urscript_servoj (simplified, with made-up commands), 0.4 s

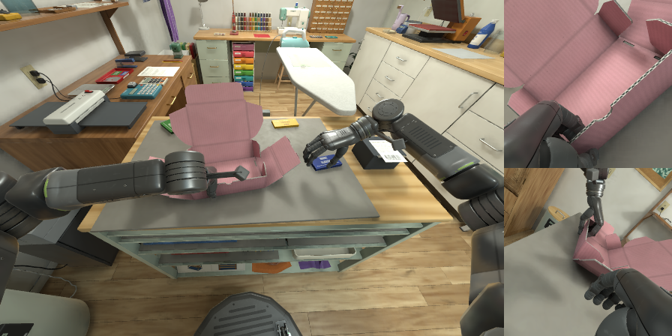R joints 75 61 -59 77 127 -83 -75, 507 -311 62, 0 25 -97, 5 97 25, 69, tips 15 4 125, 21 87 125, 4 89 125, -13 89 122, -28 89 109. L joints 91 30 -86 120 52 -91 86, 455 48 26, -9 1 -100, -99 5 9, 0, tips 18 -45 121, 20 -58 124, 4 -57 124, -13 -55 121, -27 -56 109. Torso joints 186. Base. Head -9 39. Camera 157 -16 467, 66 -12 -74, -16 -99 2
right: servoj([1.3083, 1.0732, -1.0339, 1.3445, 2.2130, -1.4494, -1.3175])
right: rq_move(72)
right: set_thumb([0.015, 0.004, 0.125])
right: set_index([0.021, 0.087, 0.125])
right: set_middle([0.004, 0.089, 0.125])
right: set_ring([-0.013, 0.089, 0.122])
right: set_little([-0.028, 0.089, 0.109])
left: servoj([1.5866, 0.5224, -1.5084, 2.0955, 0.9065, -1.5955, 1.4931])
left: rq_move(255)
left: set_thumb([0.018, -0.045, 0.121])
left: set_index([0.020, -0.058, 0.124])
left: set_middle([0.004, -0.057, 0.124])
left: set_ring([-0.013, -0.055, 0.121])
left: set_little([-0.027, -0.056, 0.109])
set_torso([0.186])
set_base([0.000, 0.000, 0.0000])
set_head([-0.1592, 0.6775])

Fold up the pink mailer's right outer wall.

right: servoj([1.3189, 0.9721, -1.0121, 1.1743, 2.2627, -1.5470, -1.4285])
right: rq_move(91)
right: set_thumb([0.015, 0.005, 0.125])
right: set_index([0.021, 0.084, 0.125])
right: set_middle([0.004, 0.085, 0.125])
right: set_ring([-0.013, 0.086, 0.122])
right: set_little([-0.027, 0.087, 0.109])
left: servoj([1.5703, 0.5294, -1.5173, 2.0938, 0.8945, -1.5829, 1.4910])
left: set_thumb([0.015, -0.075, 0.101])
left: set_index([0.020, -0.037, 0.114])
left: set_middle([0.004, -0.051, 0.121])
left: set_ring([-0.012, -0.052, 0.120])
set_base([0.000, 0.000, 0.0004])
